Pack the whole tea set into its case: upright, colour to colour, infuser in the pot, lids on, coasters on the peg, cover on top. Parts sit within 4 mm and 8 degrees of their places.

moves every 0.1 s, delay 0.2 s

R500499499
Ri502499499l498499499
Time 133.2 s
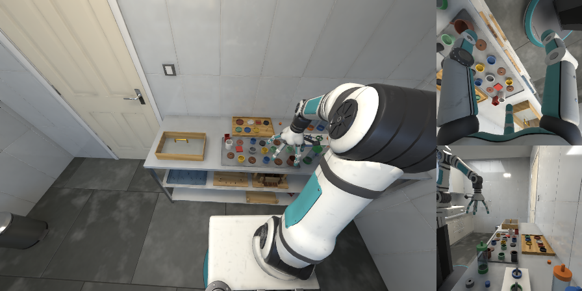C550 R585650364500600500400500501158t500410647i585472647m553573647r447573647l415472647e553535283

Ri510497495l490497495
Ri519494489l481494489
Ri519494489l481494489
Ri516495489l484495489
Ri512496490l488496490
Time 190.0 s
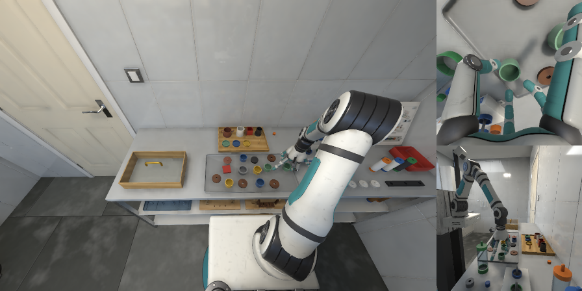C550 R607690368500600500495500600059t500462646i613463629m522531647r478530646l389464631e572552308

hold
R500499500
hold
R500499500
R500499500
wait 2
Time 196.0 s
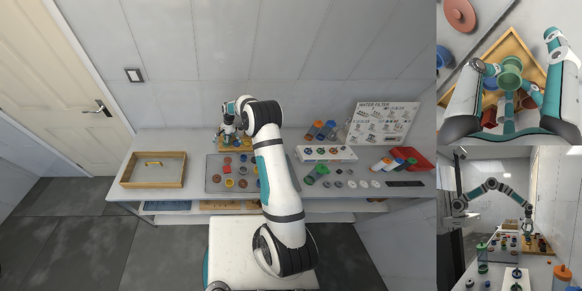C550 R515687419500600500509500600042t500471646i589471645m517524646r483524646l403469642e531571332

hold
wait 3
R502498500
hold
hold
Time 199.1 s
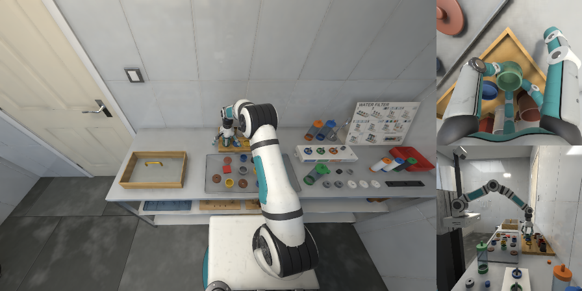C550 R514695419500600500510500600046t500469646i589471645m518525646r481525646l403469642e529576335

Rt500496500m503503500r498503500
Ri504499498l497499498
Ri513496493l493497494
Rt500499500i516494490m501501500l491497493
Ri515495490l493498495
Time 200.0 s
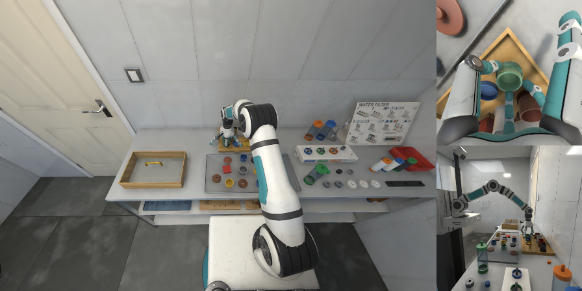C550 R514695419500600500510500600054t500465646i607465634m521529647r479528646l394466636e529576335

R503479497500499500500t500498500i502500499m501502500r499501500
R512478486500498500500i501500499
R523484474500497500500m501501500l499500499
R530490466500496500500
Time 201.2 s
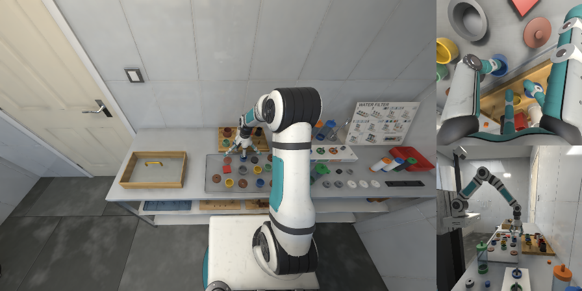C550 R538688390500600501496499600058t500463646i611464631m522530647r478530646l389464631e541553318

R503503496
R502501498
hold
hold
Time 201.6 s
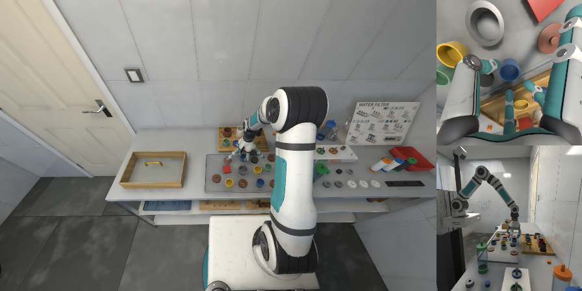C550 R541690386500600500495500600058t500463646i612464630m522530647r478530646l389464631e542552317

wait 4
R500505499
R499510499
R499512499
R500512499
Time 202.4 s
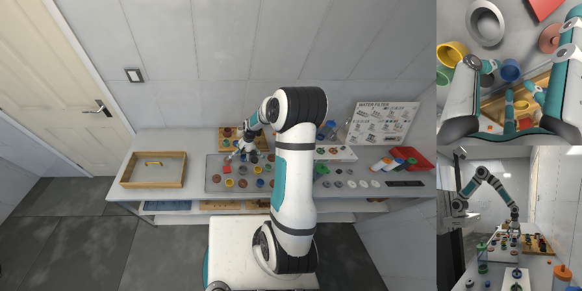C550 R541691386500600500495500600058t500463646i612464630m522530647r478530646l389464631e542553318

R501509499
R501506499
hold
hold
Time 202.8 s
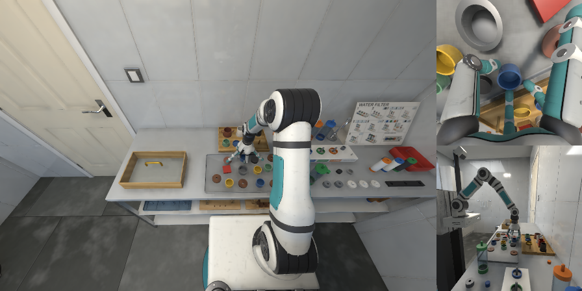C550 R541696386500600500495500600058t500463646i612464630m522530647r478530646l389464631e542555320

Ri501499499m499499500r501499500
Rt500504500m497496500r503496500
Rt500507500m495493500r505493500
Rt500510500i501500499m497496500r504495500
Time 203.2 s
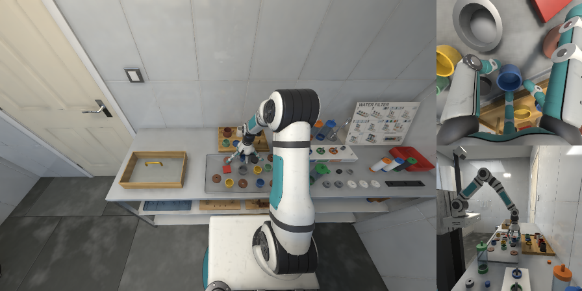C550 R541697386500600500495500600058t500463646i612464630m522530647r479530646l389464631e542556321

Rt500504500m497496500r503496500
Rm497496500r502496500
Rt500504498i500500499m496495498r503495498l499500499
Rt500511495i498501502m493491495r506492495l502501502
Rt500516492i495502504m491489493r509489493l505502505
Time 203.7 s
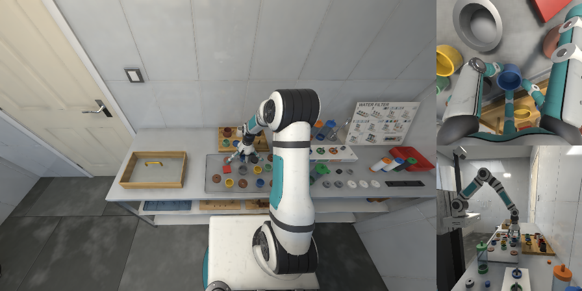C550 R541697386500600500495500600045t500469647i611464631m518525647r482525647l389464631e542556321

Rt500516493i494502505r508490494l507502506
Ri493502505r508490495l507502506
Ri494502505l506502505
R501498500i494502504m492489495
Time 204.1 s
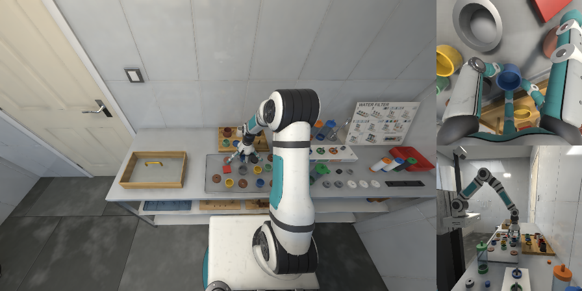C550 R541697386500600500495500600042t500470646i606466635m517523646r483523646l393466635e542556321

R500489502500499500500i494502504l503501502
R499481506i497501502
R495479519501498500500i496501502m492488494
R492483533500497500500
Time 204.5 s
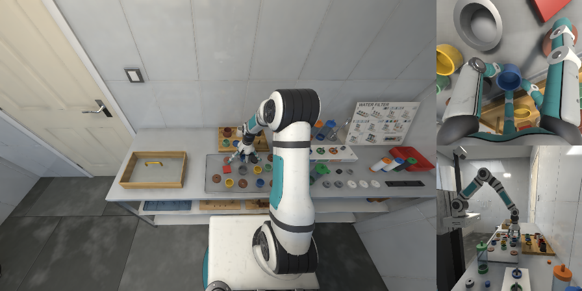C550 R541695386500600500494500600042t500471646i599468640m517524646r483523646l399468640e542555320

R489488542500496500500
R489493546500495500500i497501502l498499498
R489496543500495500500i496501502
R490498538501496500500
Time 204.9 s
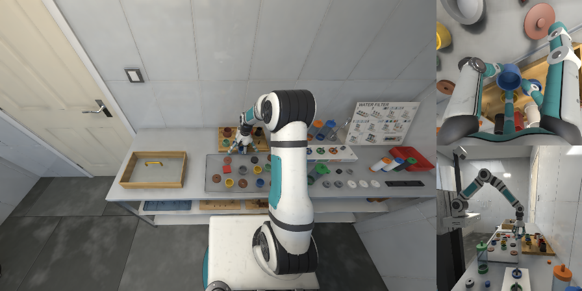C550 R537688400500600500490500600042t500471646i595469643m518523646r483523646l403469642e541558323

R493499527
R497499517501498501500
R499498509i498501500
R500498504
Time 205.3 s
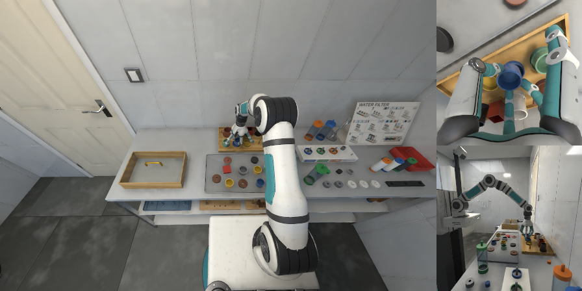C550 R533688416500600500485500599042t500471646i591470645m518523646r483523646l405469643e539568331

R500499501
hold
hold
hold
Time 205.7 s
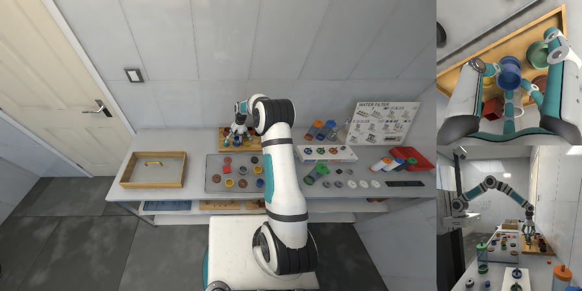C550 R533687419500600500483500599042t500471646i589471645m518523646r483523646l405469643e539570332

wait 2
R501505499
R501510499
R501511500
R501509500
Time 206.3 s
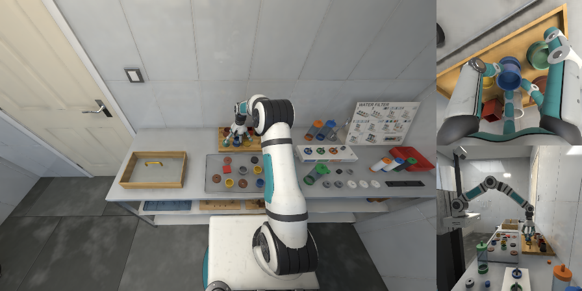C550 R533689419500600500483500599042t500471646i589471645m518523646r483523646l405469643e539571333

R501509499
R501508499
R501505499
R501502499
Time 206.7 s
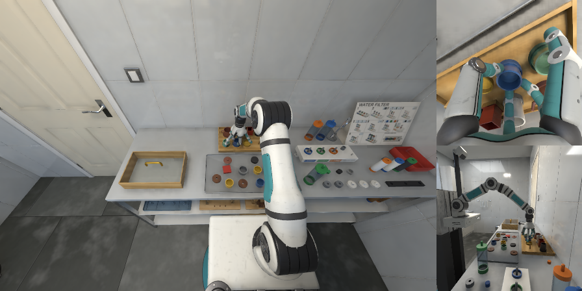C550 R533694419500600500483500599042t500471646i589471645m518523646r483523646l405469643e538573334

hold
hold
Rt500511495m493491495r506492496l496499497
Rt500504499m498497499r502497499l499500499
Rt500499500m500501500r500501500l499500500
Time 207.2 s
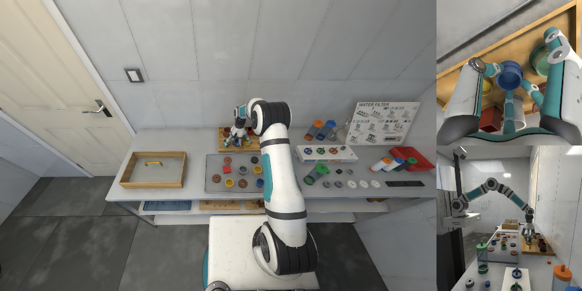C550 R533695419500600500483500599042t500471646i589471645m518523646r483523646l406469644e538574335

hold
R501500499t500499500m501501500r500501500
Rr499501500
Rt500497500i504499498m503503500r497503500l496499498
Rt500496500m503504500r497504500l497499498
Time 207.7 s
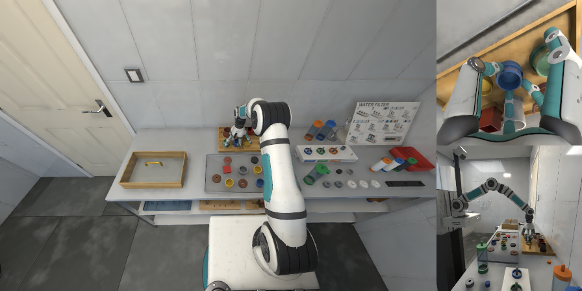C550 R533695419500600500483500599046t500469646i589471645m519525647r482525646l405470643e538574335

Ri505498498m502503500r498503500l497499498
Ri512496493r499502500l494498495
Ri514495491m500501500l488496491
Ri515495490l490496492
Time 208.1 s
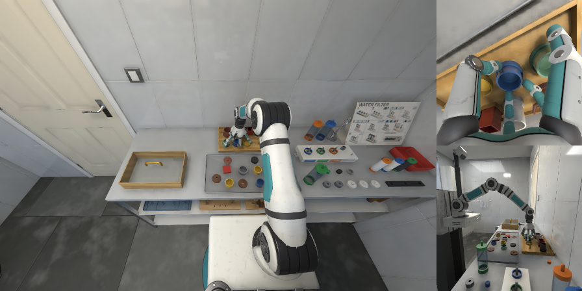C550 R533695419500600500483500599054t500465646i593470643m521528647r480528646l404469642e538574335

Ri511496492l491497493
Ri507498494l491497492
R501497499t500498501i503499497m501501500r499502501l491497492
R501487498i502499498
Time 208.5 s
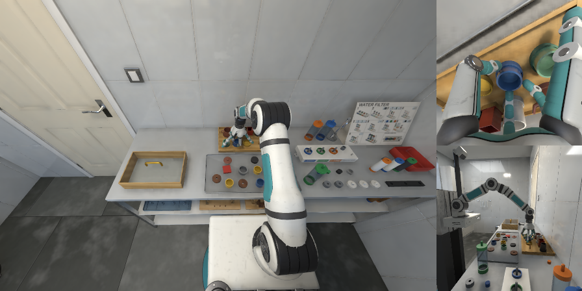C550 R533695419500600500483500599055t500465646i610464632m521529647r479529646l396466637e538574335

R503478494m501501500r499502500l494498494
R511479479500499500500t500499500i501500499l496499496
R519486463
R524492454500499500500
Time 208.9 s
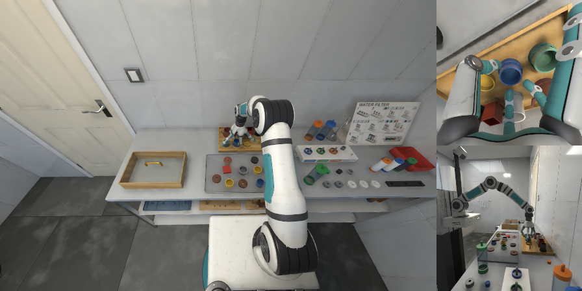C550 R534689417500600501483499599058t500463647i612463629m522530647r479530647l390464632e539571333

R525495451499498500500
R525497450
R526498450500499500500
R526500450500498500500
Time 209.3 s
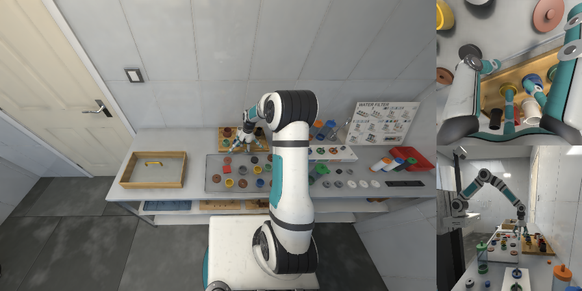C550 R543687398500600500481500598058t500463647i612464629m522530647r478531646l390465632e543557323

R525501450
R524503452499499499500
R522504456499499499500
R517505467499499500500
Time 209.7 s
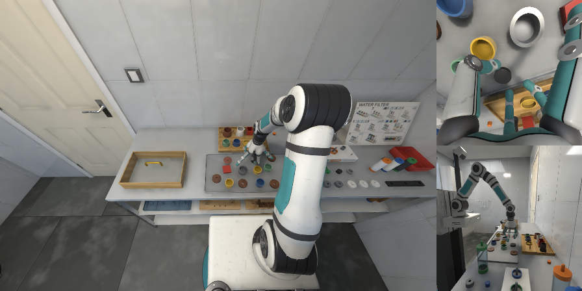C550 R553687376500600501479499598058t500463647i612464629m522530647r478531646l390465632e547548311

R511505479
R506504489
R503502494
R501501497
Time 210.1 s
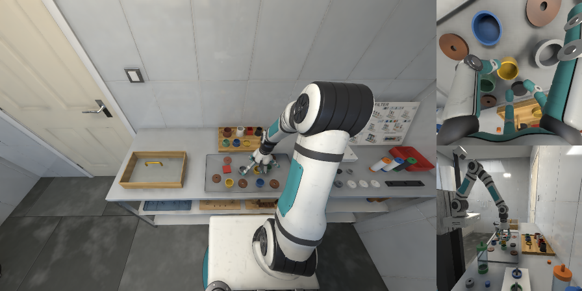C550 R559689364500600500478500597058t500463647i612464629m522530647r478531646l390465632e550544305

hold
hold
hold
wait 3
R500500500
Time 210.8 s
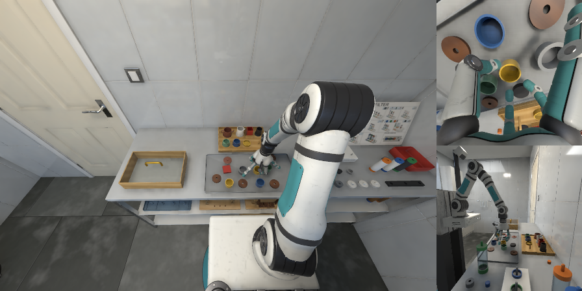C550 R560690363500600500478500597058t500463647i612464629m522530647r478531646l390465632e551544305

hold
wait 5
R500504499
R500509499
R500512499
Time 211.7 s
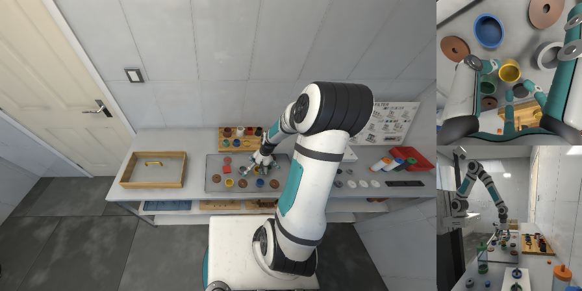C550 R560690363500600500478500597058t500463647i612464629m522530647r478531646l390465632e551544306

R500512499
R500509499
R501506499
hold
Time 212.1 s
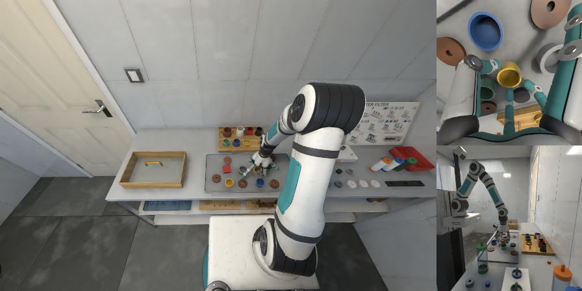C550 R559695363500600500478500597058t500463647i612464629m522530647r478531646l390465632e551547309

hold
Rt500502500m498498500r500499500l497499497
Rt500506500m496495500r503496500
Rt500509500r505493500
Rt500505500m497495500r506492500
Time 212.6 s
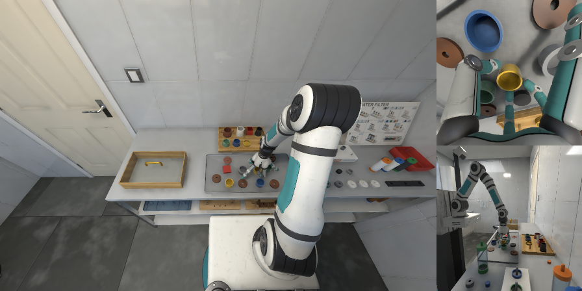C550 R560697363500600500478500598058t500463647i612464629m522530647r478531646l390465632e551547310

Rt500505500m497495500r503496500
Rt500501500m499499500r500499500
Rt500508497i498501502m496496498r502496498l498499498
Rt500514494i496501504m493492495r506491495l501500501
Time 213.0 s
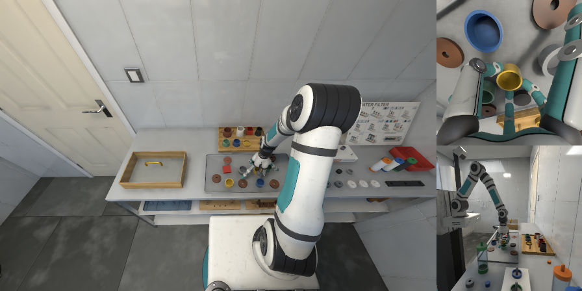C550 R560697363500600500478500598045t500469647i612464629m519525647r482525647l390464632e551547310

Rt500516492i494502505m492489494r508489494l505501504
Ri494502505l507502505
R500499499t500516493i494502505m492488494r509488494l507502505
Rt500516493i494502505m491488494l506502505
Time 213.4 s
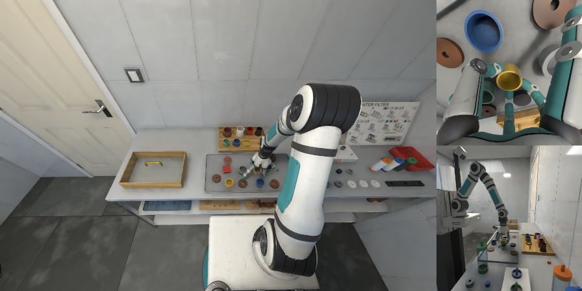C550 R560697363500600500478500598042t500472646i610464632m517524647r482524646l391465633e551547310

R500497499i494502504l506502504
R500488500501499500500i494502504l506502504
R500479504i494502504
R498478518500496500500i493502504l504502502
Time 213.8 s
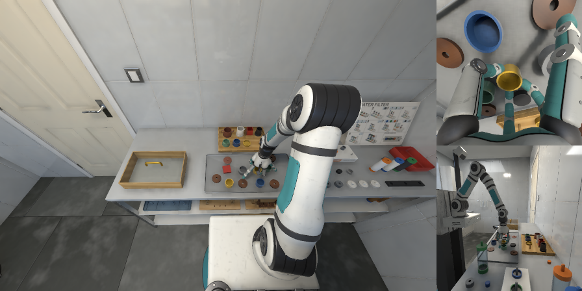C550 R559697363500600500478500598042t500472646i602467638m517524647r482524646l399467639e551547310

R495483535500493500500i493502504l504501502
R493489546500491500500
R492492549500491500500i495502503r510488494l504501502
R492494550500490500500
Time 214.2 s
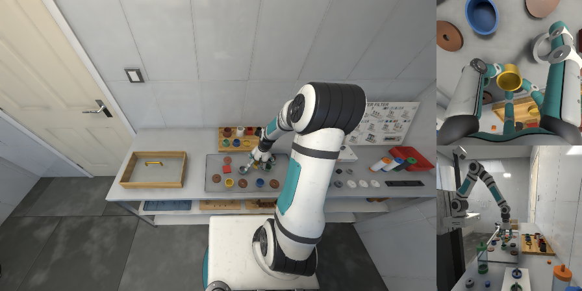C550 R558689371500600500472500596042t500472646i595469642m517524647r482524646l405469643e550546309

R492495550500490500500
R492497550501490500500l503501501
R493498549501491500500
R493499546501491500500
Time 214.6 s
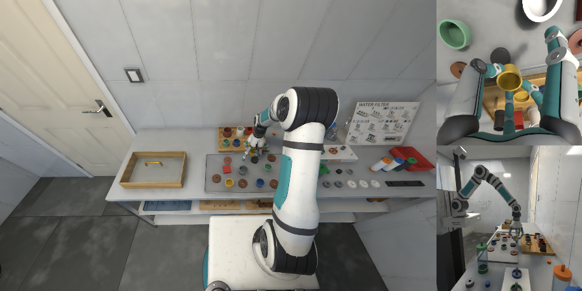C550 R555686393500600499458501591042t500472646i590471645m517524647r483524646l409470644e548554319

R494499542501492501500
R496500530501494501500
R498502517501496500500
R499502507
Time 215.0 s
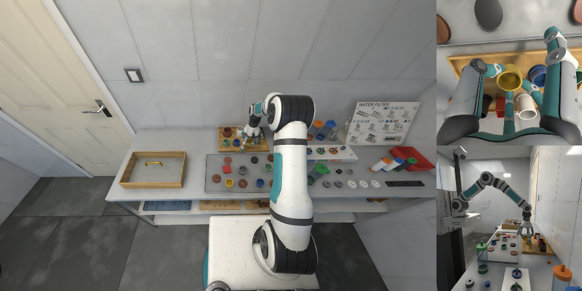C550 R552686414500600500446500584042t500472646i590471645m517524647r483524646l411471645e547566329

R500502502
hold
hold
R501499499
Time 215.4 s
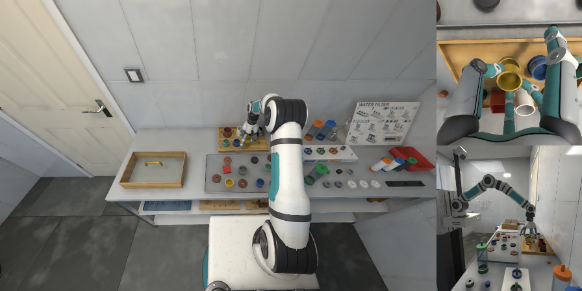C550 R551687419500600500443500582042t500472646i590471645m517524647r483524646l411471645e547570332

hold
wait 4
R501504499
R501510499
R501511499
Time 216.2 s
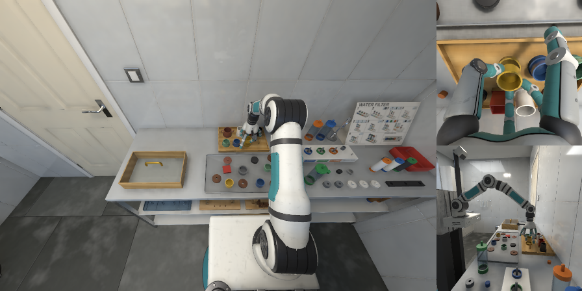C550 R551688419500600500443500582042t500472646i590471645m517524647r483524646l411471645e547570332

R501509500
R501508499
R500508499
R500505499
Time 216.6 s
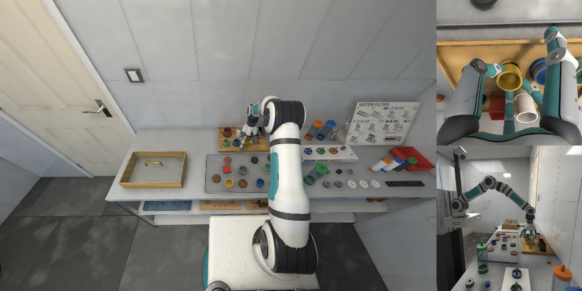C550 R551692419500600500443500582042t500472646i590471645m517524647r483524646l411471645e547572334

R501502499
R501500499
hold
hold
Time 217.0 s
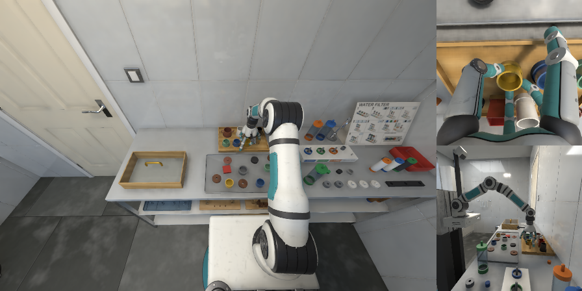C550 R551695419500600500443500582042t500472646i590471645m517524647r483524646l411471645e547574335

Rt500508497m495494497r505494497
Rt500499500m500499500r500499500
Rm500501500r500501500
Rm500501500r500501500
Rt500500499m500501500r500501500
Rt500499500m501501500r499501500
Rt500495500i501499499m503504500r497504500l498500499
Rt500493500i512496493l488496494
Rt500495500i516495490l484495491
Rt500498500i518494488r499501500
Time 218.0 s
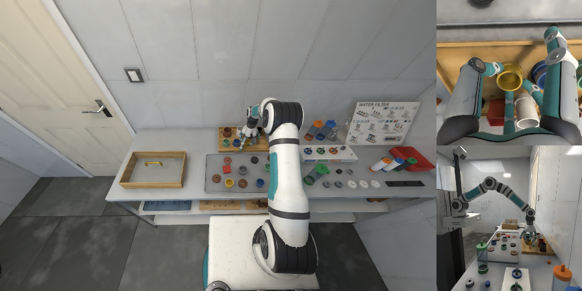C550 R551695419500600500443500582048t500469646i590471645m519526647r481527647l411471645e547574335

Ri512496491l488496491
Ri508497493l491497492
Ri505498496l492498493
hold
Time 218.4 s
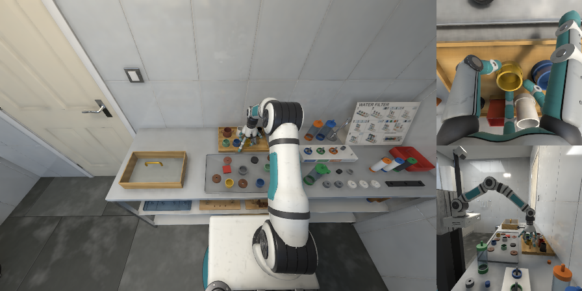C550 R551695419500600500443500582056t500464646i608465634m521529647r479530647l395466636e547574335

R501494499t500499500m501501500r499501500l497499498
R501483498
R502479489i501500499
R504483473t500499500
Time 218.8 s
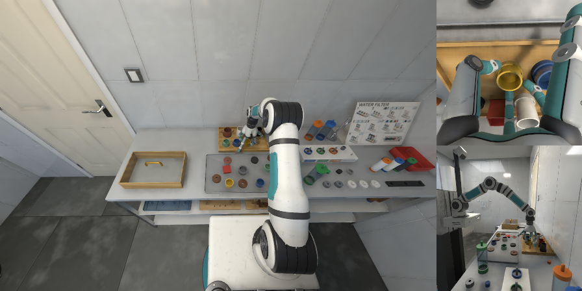C550 R551694419500600500443500582056t500464646i612463630m522530647r479530647l388464629e547573335

R505490459
R506493452i502499498
R507495449499501500500i503499497
R507497448
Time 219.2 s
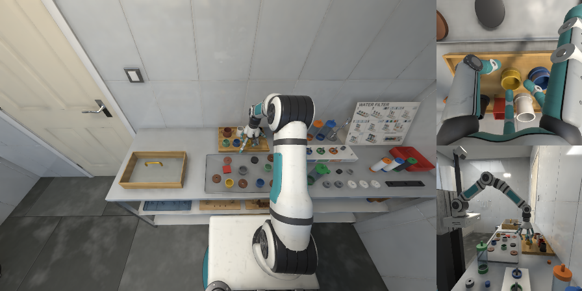C550 R552688409500600501443499582059t500463646i611464631m522530647r478531647l387463629e547563327

R507498448i501500499
R507498449i501500499
R507499449
R507500449i502499498
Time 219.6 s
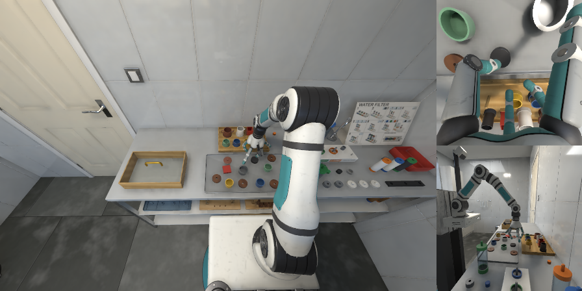C550 R555686387500600500444500583059t500462646i612464630m522530647r478531647l387463629e548551315

R507501448500501500500
R507502449
R506503451i501500499
R506504454
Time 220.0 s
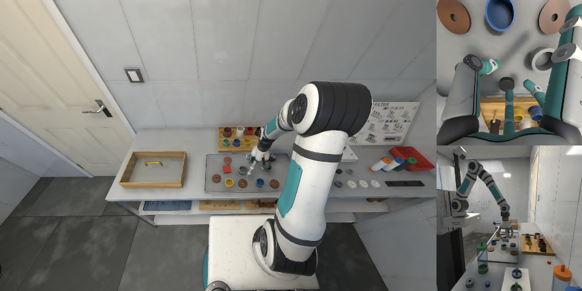C550 R557687365500600501445499583059t500462646i612464630m522530647r478531647l387463629e549543303

R505504463499501500500
R503504475
R502504486i502499498
R502503493
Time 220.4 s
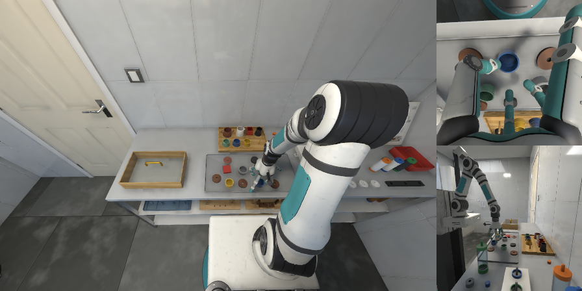C550 R559688346500600501445499584059t500462646i611464631m522530647r478531647l387463629e550538295

R501502496
Ri501500499
hold
hold
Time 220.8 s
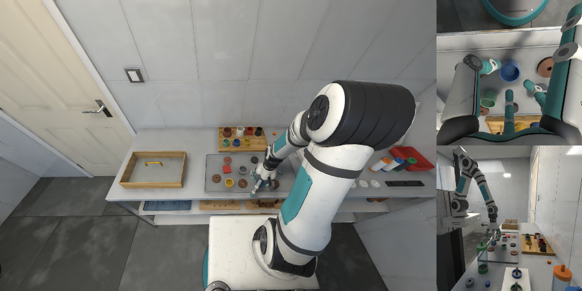C550 R560690342500600500446500584059t500462646i613463629m522530647r478531647l387463629e550538294

hold
hold
Ri502499498
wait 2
R500505500i501500499
R500510500
R500512500
